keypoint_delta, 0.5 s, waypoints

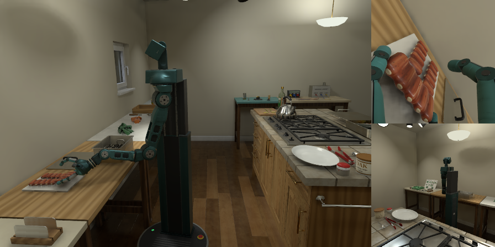R -719 592 1332, -98 18 7, -3 -49 87, 129, tips 0 -83 154, 32 18 152, -86 50 143. Base. Camera 685, -1 24 97, 100 3 0

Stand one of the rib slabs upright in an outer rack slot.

R490346520495490523501469475t500514504i501500501m520489510 B500500500
